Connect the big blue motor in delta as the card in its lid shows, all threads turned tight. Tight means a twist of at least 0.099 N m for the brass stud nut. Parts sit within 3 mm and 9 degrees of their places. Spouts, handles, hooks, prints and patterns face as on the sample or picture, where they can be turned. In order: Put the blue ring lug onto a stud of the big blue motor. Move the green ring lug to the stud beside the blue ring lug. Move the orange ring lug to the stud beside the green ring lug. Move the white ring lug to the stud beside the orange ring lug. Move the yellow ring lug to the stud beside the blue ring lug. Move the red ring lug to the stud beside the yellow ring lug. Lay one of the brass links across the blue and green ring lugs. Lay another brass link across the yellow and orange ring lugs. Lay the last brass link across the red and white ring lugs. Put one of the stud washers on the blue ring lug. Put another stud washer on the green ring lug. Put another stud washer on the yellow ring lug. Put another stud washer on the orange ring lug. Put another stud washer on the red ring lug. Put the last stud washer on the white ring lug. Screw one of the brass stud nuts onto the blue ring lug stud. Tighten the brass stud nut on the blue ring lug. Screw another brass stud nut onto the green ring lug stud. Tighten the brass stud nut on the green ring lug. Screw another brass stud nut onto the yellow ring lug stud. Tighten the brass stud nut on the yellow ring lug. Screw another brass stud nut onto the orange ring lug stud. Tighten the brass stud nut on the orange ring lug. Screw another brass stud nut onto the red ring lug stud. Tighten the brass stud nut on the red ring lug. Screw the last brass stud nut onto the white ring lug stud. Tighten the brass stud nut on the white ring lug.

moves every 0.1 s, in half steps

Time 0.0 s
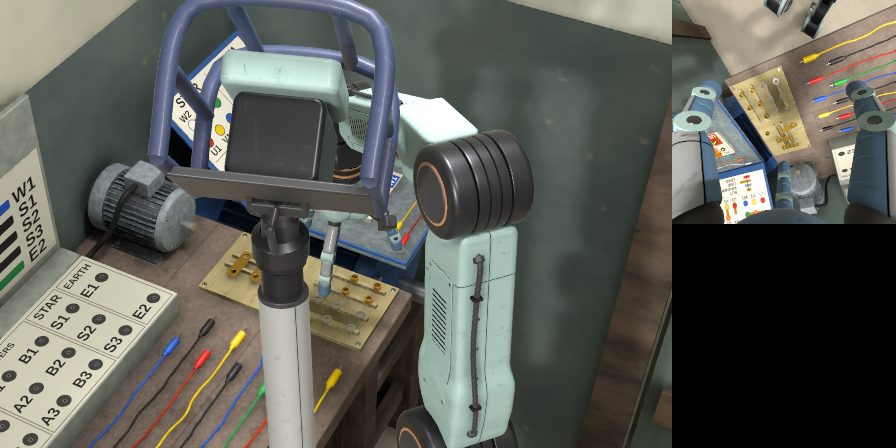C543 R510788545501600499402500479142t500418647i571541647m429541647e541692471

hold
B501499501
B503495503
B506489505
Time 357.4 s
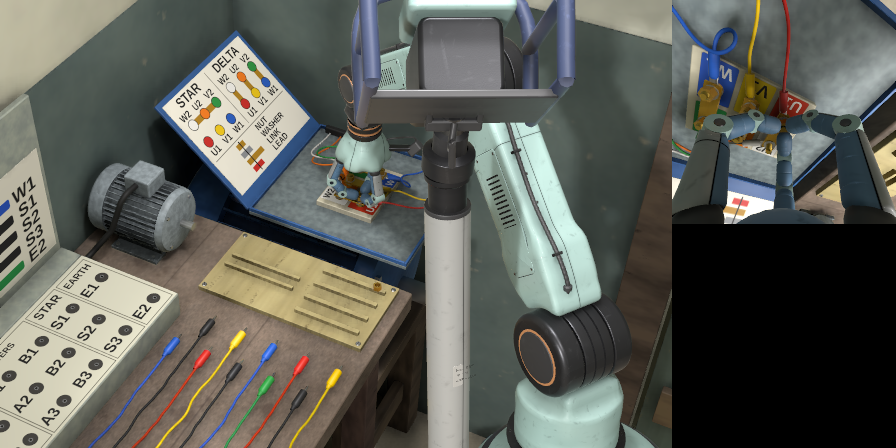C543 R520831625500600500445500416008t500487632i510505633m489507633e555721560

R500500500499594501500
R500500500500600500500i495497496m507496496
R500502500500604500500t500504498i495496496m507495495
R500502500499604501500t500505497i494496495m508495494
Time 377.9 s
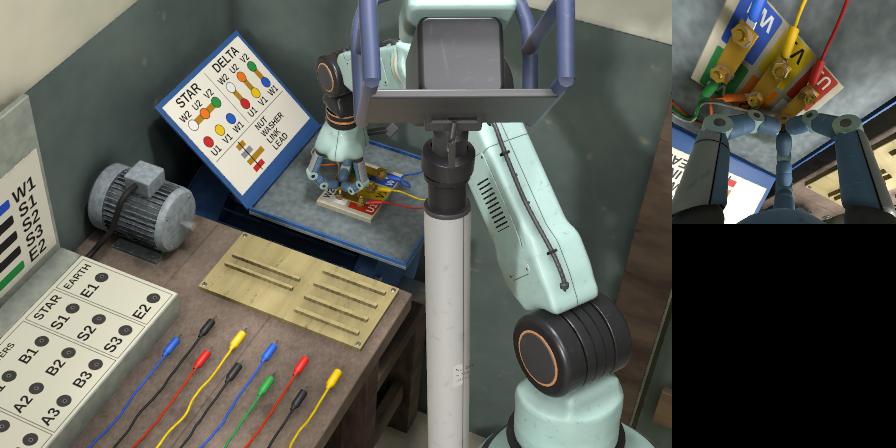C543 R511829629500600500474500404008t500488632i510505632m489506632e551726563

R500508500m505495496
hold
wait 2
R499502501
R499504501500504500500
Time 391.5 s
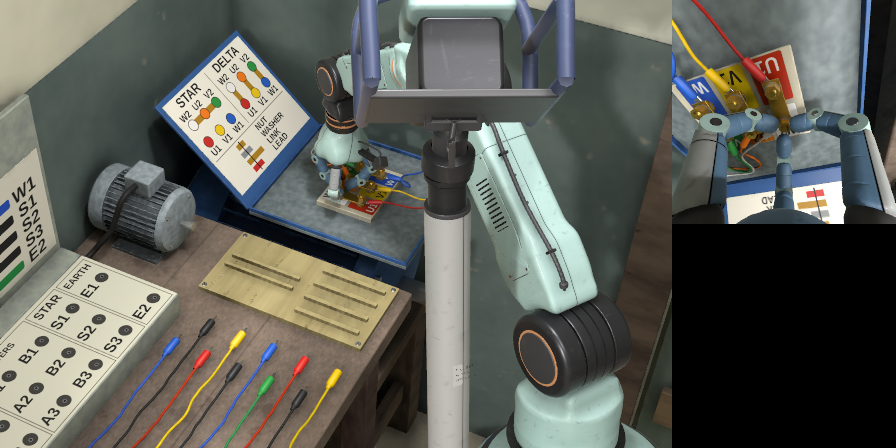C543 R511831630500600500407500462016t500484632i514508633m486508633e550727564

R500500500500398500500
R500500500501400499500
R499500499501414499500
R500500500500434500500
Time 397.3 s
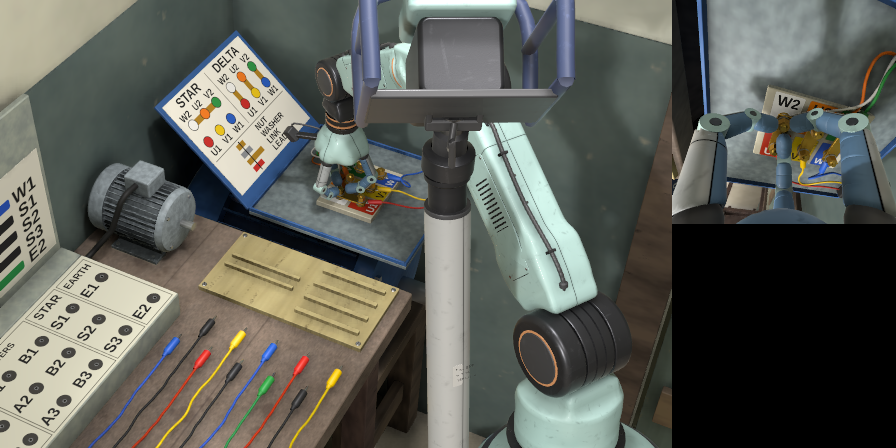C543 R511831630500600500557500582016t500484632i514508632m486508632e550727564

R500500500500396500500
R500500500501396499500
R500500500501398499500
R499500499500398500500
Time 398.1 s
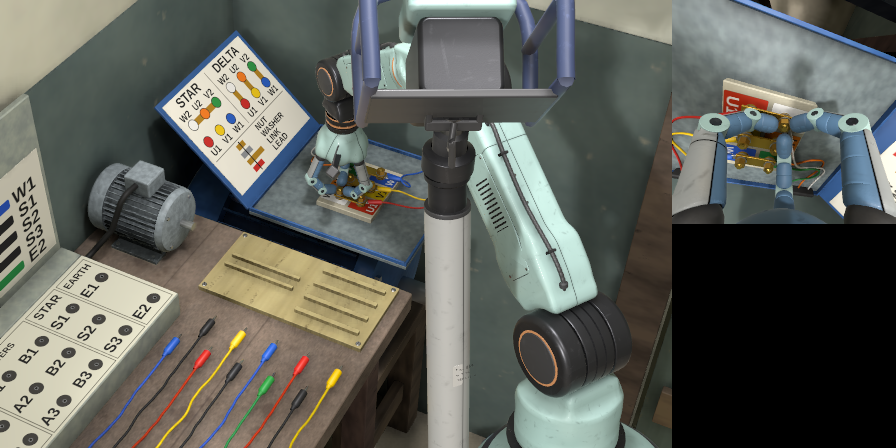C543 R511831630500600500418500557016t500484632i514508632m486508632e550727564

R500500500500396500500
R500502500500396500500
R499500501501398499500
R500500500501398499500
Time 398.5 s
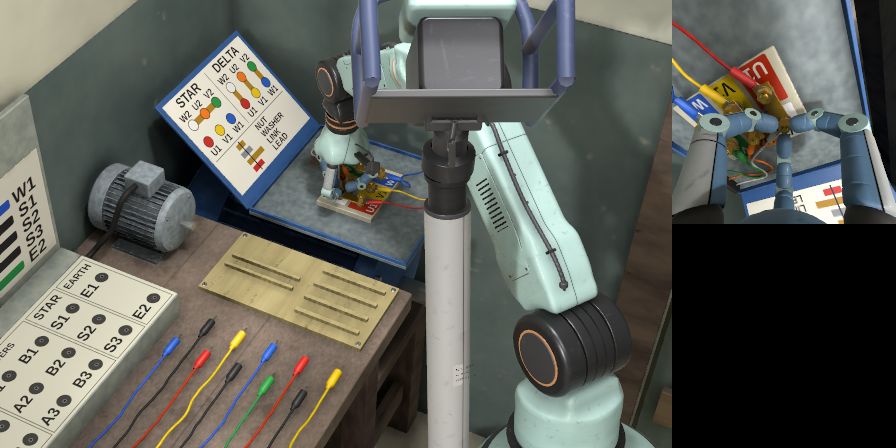C543 R511832630500600500402500481016t500484632i514508632m486508632e550727564

R500500500500398500500
R500500500500396500500
R500500500501400499500
R500500500501414499500
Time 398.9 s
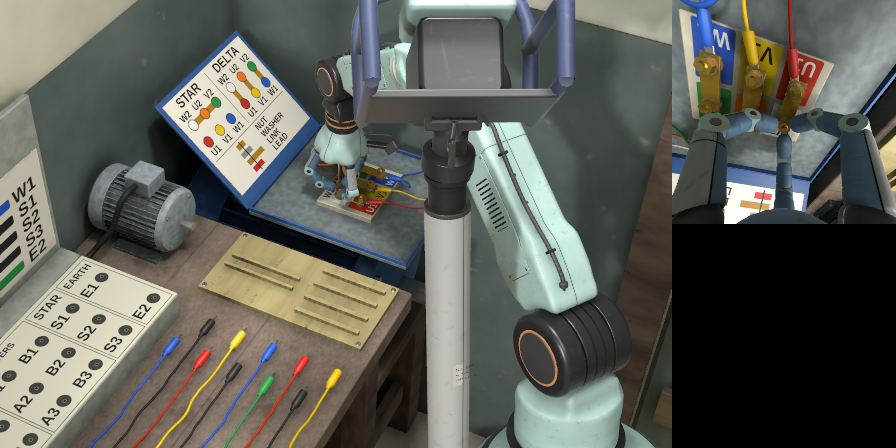C543 R511832630500600500444500417016t500484632i514508632m486508632e550727564

R500500500500436500500
R500500500500464500500
R500500500
hold
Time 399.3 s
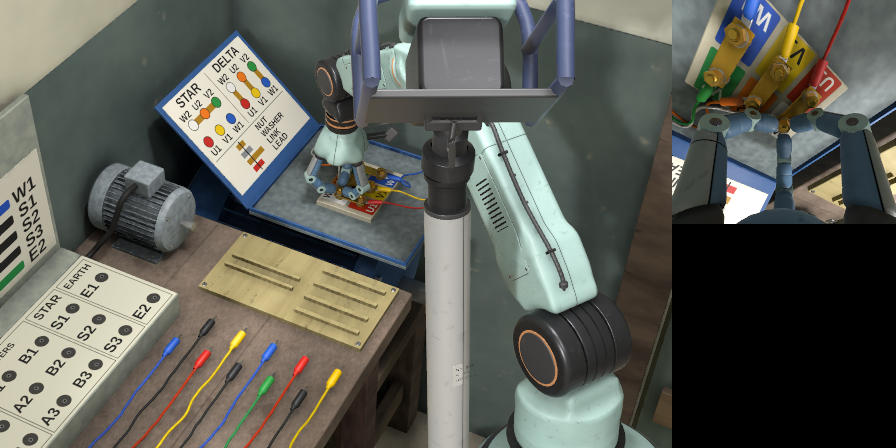C543 R511831630500600500472500404016t500484632i514508632m486508632e550727564

hold
Rt500505500i496498500m504497500
R500500500500502500500
R500500500500506500500t500505500i496498500m504497500
R500500500500512500500t500502500i496497500m501500500
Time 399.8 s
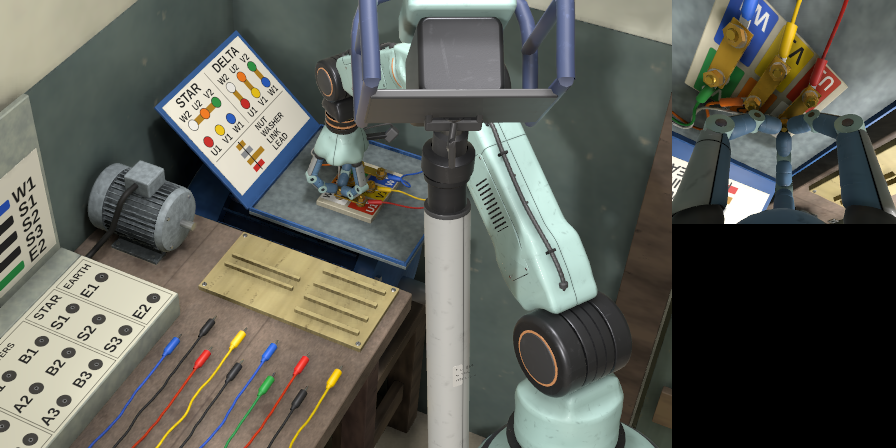C543 R511831630500600500469500405008t500488633i511506633m489506633e550727564

R500500500500530500500t500500499i499500499m501499499
R500502500500552500500t500503497i495497496m505497496
R500502500500576500500
R500502500499592501500t500505498i494497496m507496496
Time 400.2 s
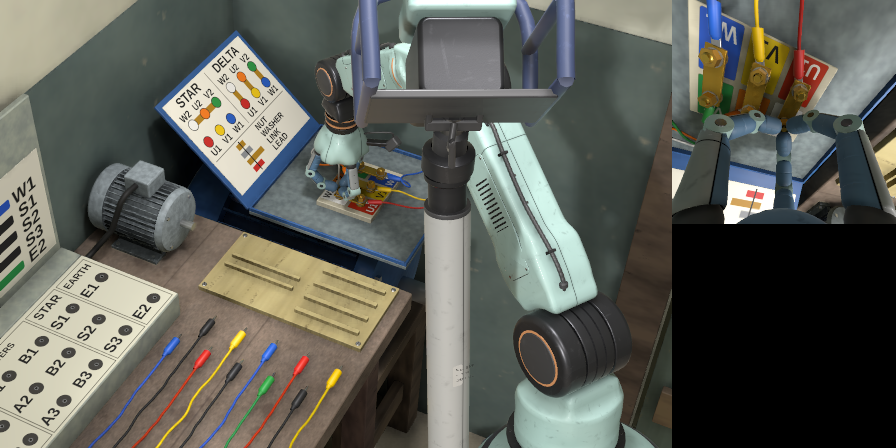C543 R511831630500600500436500423008t500488632i510506633m489506633e550727564

R500502500499600501500t500505497
R500502500500600500500i493496495m508496495
R500502500500602500500t500505496i492495494m509495494
R500502500499600501500t500506497i492494494m510495494
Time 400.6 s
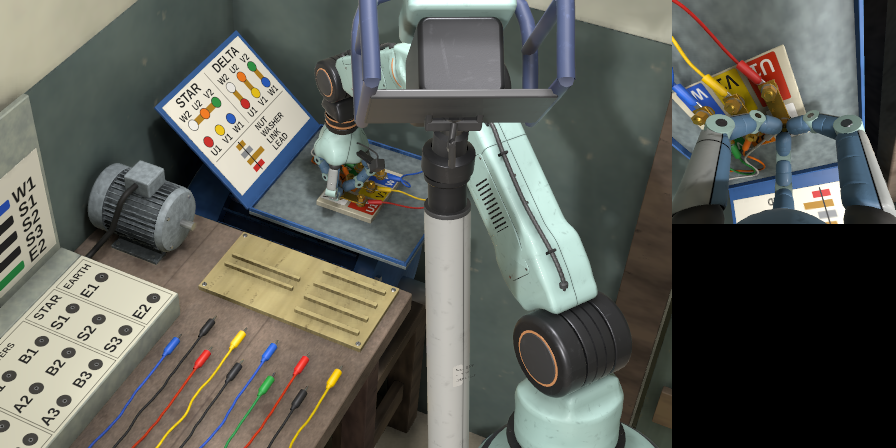C543 R511831630500600500401500488007t500489632i510506633m489506633e550727564

R500502500499602501500t500507496i491494493m510495493
R500502500499600501500m511495492
R500502500499600501500t500508495i490493492m512494492
R500502500500600500500i489492491m513494491
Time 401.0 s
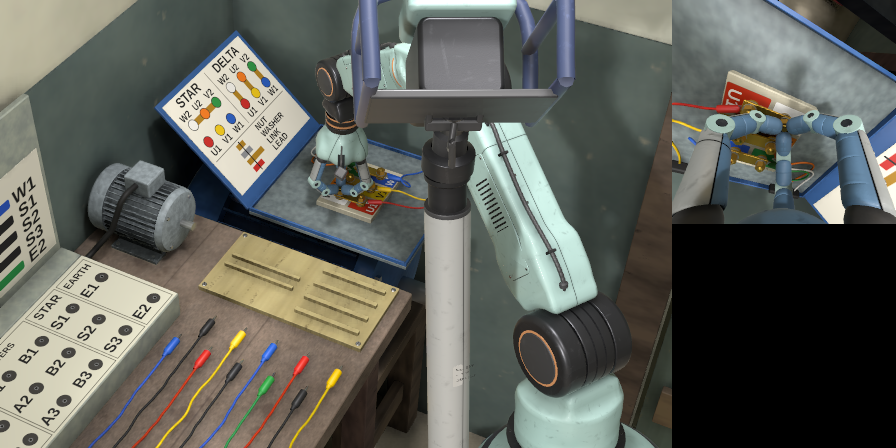C543 R511831629500600500420500560007t500489632i510506633m489506633e550727564

R500502500500602500500
R501502501499600501500t500509494i488491490m514493490
R501502501499600501500
R501502501500600500500t500510493i486491488m515492488
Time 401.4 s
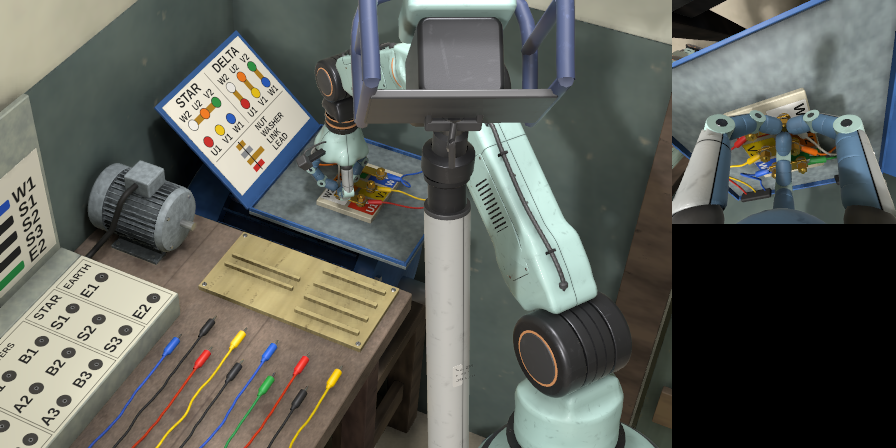C543 R511831629500600500485500599007t500489633i510506633m489506633e550727564

R501502501500600500500
R501502501499600501500t500511492i485490487m516492487
R501502501499600501500
R501502501500600500500t500512491i484489486m518491486
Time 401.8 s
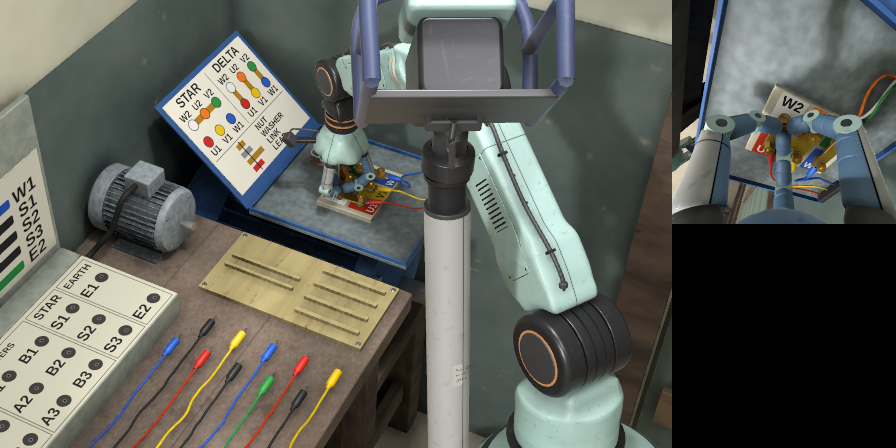C543 R511831630500600500557500582007t500489633i510506633m489505633e550728564

R501502501500602500500
R501502501500598500500t500513490i483489484m519491484
R501502501500584500500t500514489i482489483m519490483
R501502501500564500500t500515489i480489482
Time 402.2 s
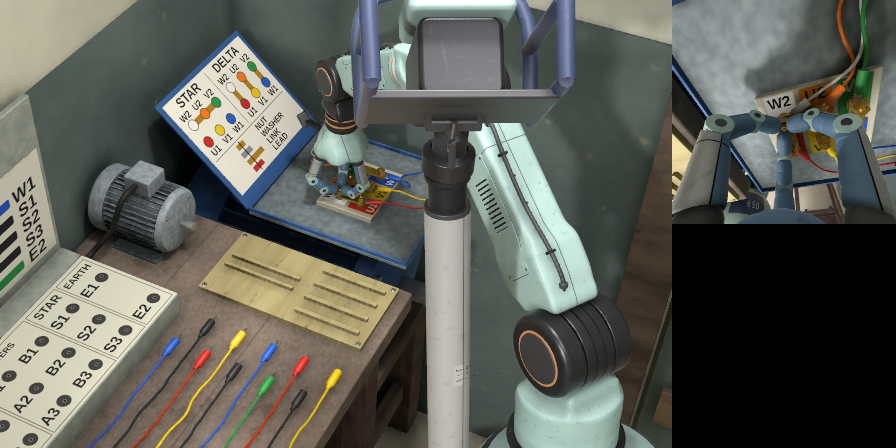C543 R511831629500600500597500525008t500488633i512505633m490507633e550727564

R501504501500538500500t500516488i479489481m519488482
Ri477490480m519487481
hold
Rt500517487i476490479m520485480
Rt500514490i480492485m516488485
Rt500505497i493497496m506496496
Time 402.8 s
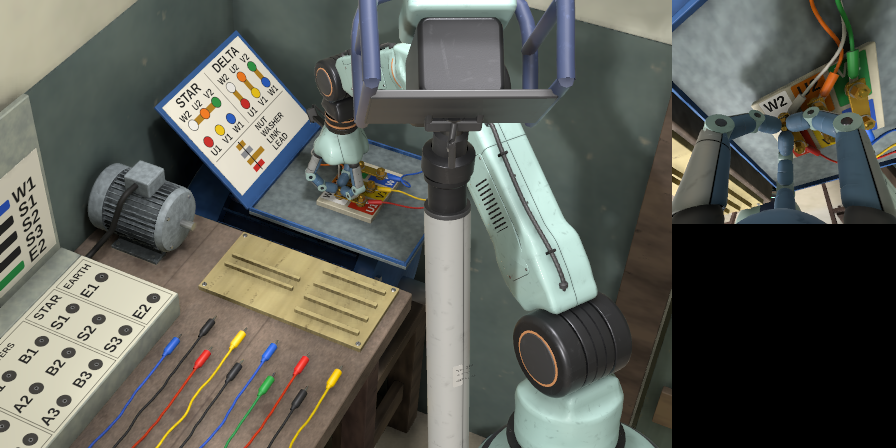C543 R511831629500600500600500509009t500488633i513504633m491508633e550727564

Rt500499500i501500500m499500500
R501504501t500497500i503502500m497502500
Rt500494500i505503500m495503500
Rt500494500i504504500m494503500
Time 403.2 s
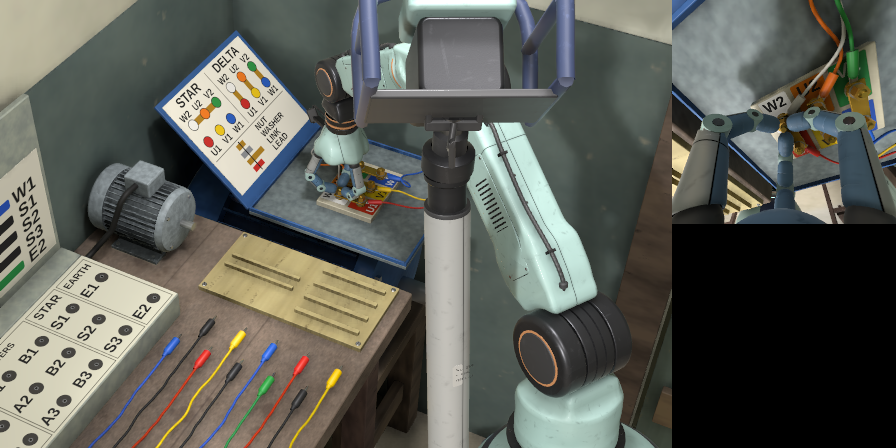C543 R511832630500600500600500508014t500485633i514505632m488509633e550727564

Ri503505501m496501500
Rt500499500i502505501m498499500
Ri502505501
Rt500501500
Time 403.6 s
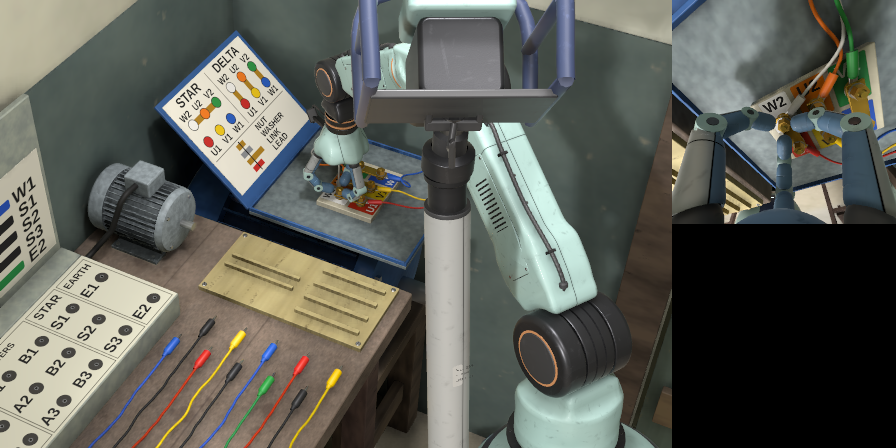C543 R511832630500600500600500509020t500481633i516509632m485509633e550727564

Ri502504501m500500499
hold
Ri501502501
R500500500t500494499i506504500m494503500
R500488500t500487500i514508500m488506500
R500474500i515509500
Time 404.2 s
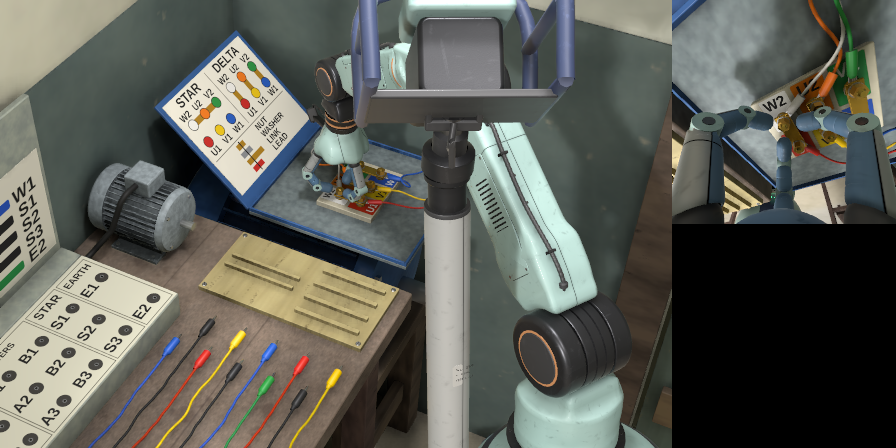C543 R511831630500600500600500509033t500476633i522514632m480512632e550727563

R504454496t500493500i507503500
R510438487i500499500
R524432467
R538434447i498498500
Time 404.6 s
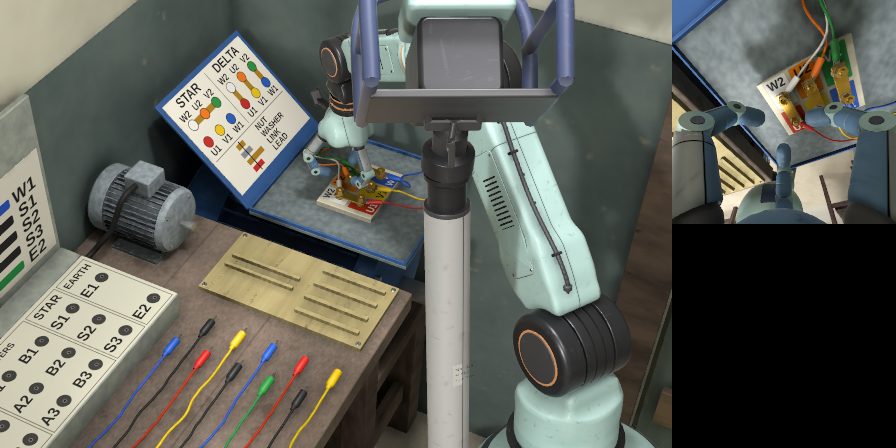C543 R514818626500600500600500509047t500469633i528517632m473515632e554719558

R548442435
R552452427
R555458425
R553464426
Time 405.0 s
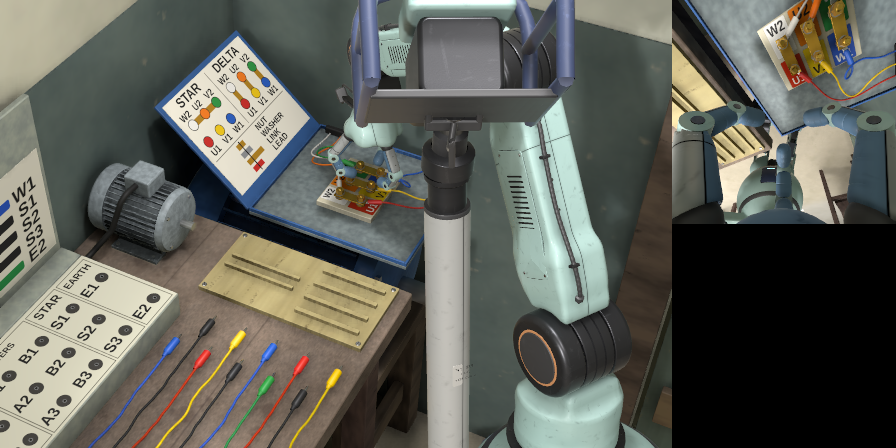C543 R525807610500600501600500509046t500469633i527516632m473515632e564705543

R548470435
R541478445
R531484460
R521490473
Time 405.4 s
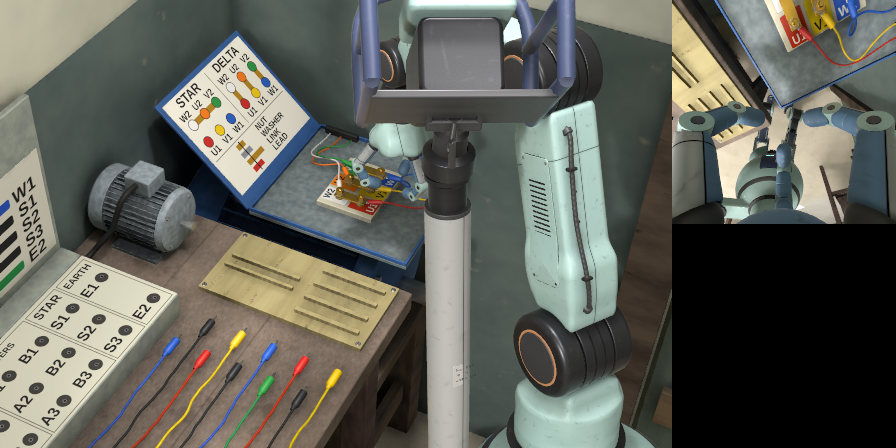C543 R533802598500600500600500509046t500469633i527516632m473515632e571698531

R513494482
R508496486
hold
R501498499
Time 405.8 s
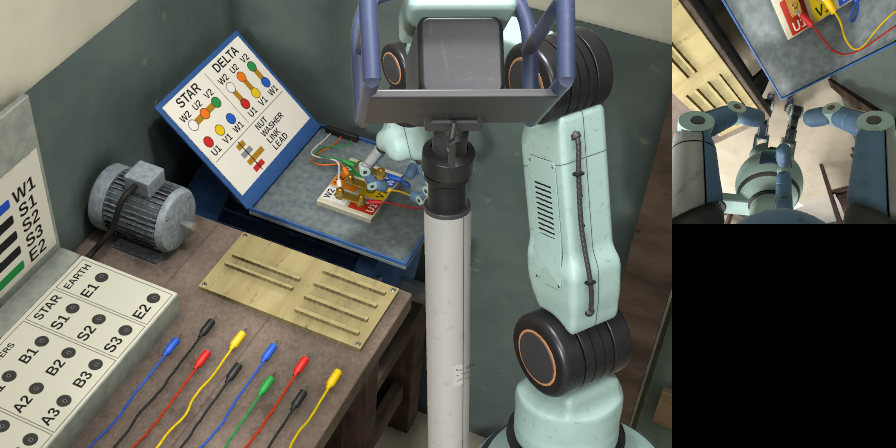C543 R535801595500600500600500509046t500469633i527516632m473515632e573697528

hold
hold
hold
hold
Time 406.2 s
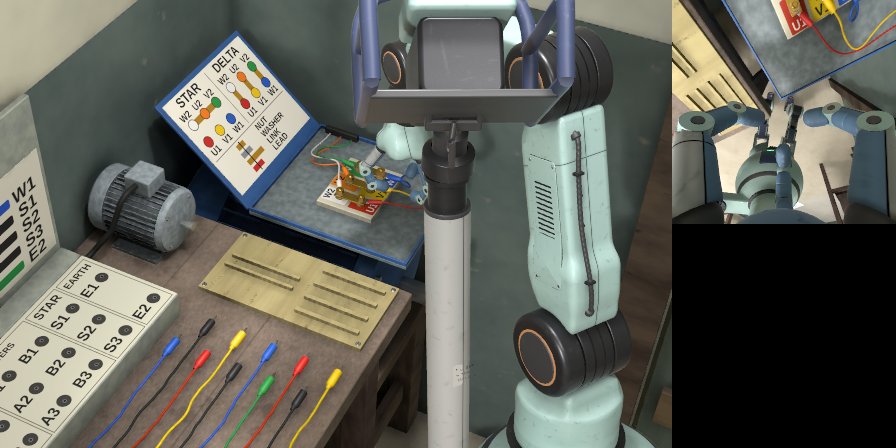C543 R536800595500600500600500509046t500469633i527516632m473515632e573697528

hold
hold
hold
hold
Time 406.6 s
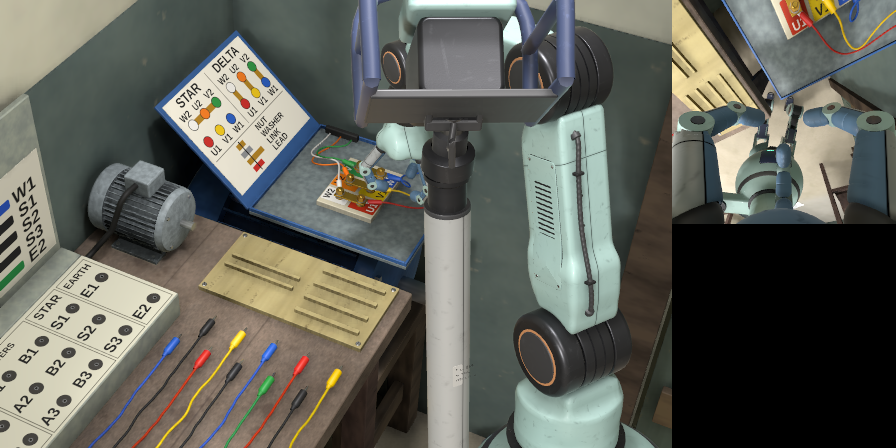C543 R536800595500600500600500509046t500469633i527516632m473515632e573697528

done
